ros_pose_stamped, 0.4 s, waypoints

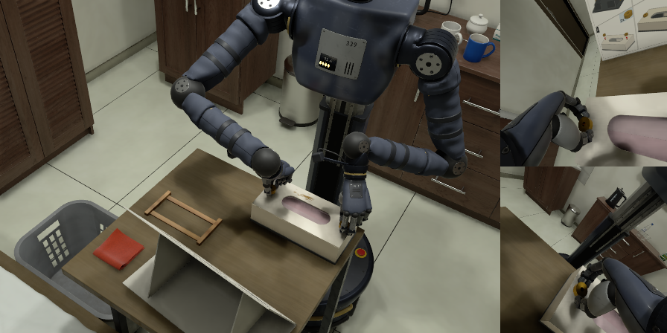R 331 -73 877, 0 0 -100, -100 -1 0, 22, tips 15 29 124, 24 67 125, 6 65 125, -10 40 64, -21 39 57. L 358 159 875, -1 0 -100, -89 -47 1, 21, tips 16 -28 124, 23 -64 124, 6 -65 125, -10 -40 63, -21 -39 57. Base. Camera 1347 292 1974, -67 -29 -69, -44 90 5
right_pose: {position: {x: 0.3311, y: -0.0729, z: 0.8766}, orientation: {x: 0.711, y: -0.703, z: -0.001, w: 0.001}}
right_gripper: {position: 0.0216}
right_thumb: {thumb_x: 0.0145, thumb_y: 0.0294, thumb_z: 0.1236}
right_index: {index_x: 0.0238, index_y: 0.0667, index_z: 0.1247}
right_middle: {middle_x: 0.0058, middle_y: 0.0653, middle_z: 0.1246}
right_ring: {ring_x: -0.0099, ring_y: 0.0400, ring_z: 0.0638}
right_little: {little_x: -0.0211, little_y: 0.0389, little_z: 0.0574}
left_pose: {position: {x: 0.3580, y: 0.1585, z: 0.8753}, orientation: {x: 0.856, y: -0.517, z: -0.001, w: 0.003}}
left_gripper: {position: 0.0213}
left_thumb: {thumb_x: 0.0157, thumb_y: -0.0284, thumb_z: 0.1237}
left_index: {index_x: 0.0230, index_y: -0.0641, index_z: 0.1242}
left_middle: {middle_x: 0.0063, middle_y: -0.0653, middle_z: 0.1247}
left_ring: {ring_x: -0.0099, ring_y: -0.0402, ring_z: 0.0635}
left_little: {little_x: -0.0211, little_y: -0.0392, little_z: 0.0573}
base: {forward: 0.0000, left: 0.0000, turn_left: 0.000}

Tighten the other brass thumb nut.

right_pose: {position: {x: 0.3311, y: -0.0733, z: 0.8763}, orientation: {x: 0.323, y: -0.946, z: 0.000, w: 0.002}}
right_gripper: {position: 0.0059}
right_thumb: {thumb_x: 0.0174, thumb_y: 0.0471, thumb_z: 0.1187}
right_index: {index_x: 0.0225, index_y: 0.0585, index_z: 0.1227}
right_middle: {middle_x: 0.0057, middle_y: 0.0581, middle_z: 0.1219}
right_ring: {ring_x: -0.0099, ring_y: 0.0400, ring_z: 0.0596}
right_little: {little_x: -0.0204, little_y: 0.0393, little_z: 0.0546}
left_pose: {position: {x: 0.3588, y: 0.1594, z: 0.8751}, orientation: {x: 0.536, y: -0.844, z: -0.001, w: 0.002}}
left_gripper: {position: 0.0057}
left_thumb: {thumb_x: 0.0169, thumb_y: -0.0460, thumb_z: 0.1182}
left_index: {index_x: 0.0221, index_y: -0.0582, index_z: 0.1231}
left_middle: {middle_x: 0.0058, middle_y: -0.0571, middle_z: 0.1218}
left_ring: {ring_x: -0.0098, ring_y: -0.0402, ring_z: 0.0592}
left_little: {little_x: -0.0208, little_y: -0.0396, little_z: 0.0537}
